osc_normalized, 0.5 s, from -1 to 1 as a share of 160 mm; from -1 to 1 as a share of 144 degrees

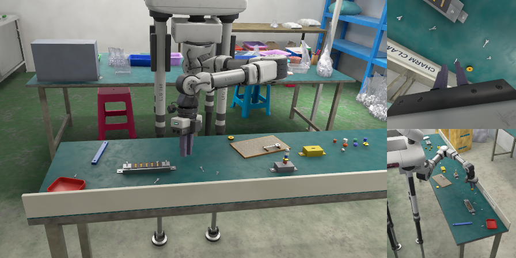R 683 -103 970, 22 -3 -98, -69 70 -17, 19. Base. Camera 1574 -232 1502, -88 15 -44, 15 99 4

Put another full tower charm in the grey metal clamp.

[0.213, 0.187, -0.123, 0.063, -0.006, -0.268, 0.66, 0.000, 0.000, 0.000]
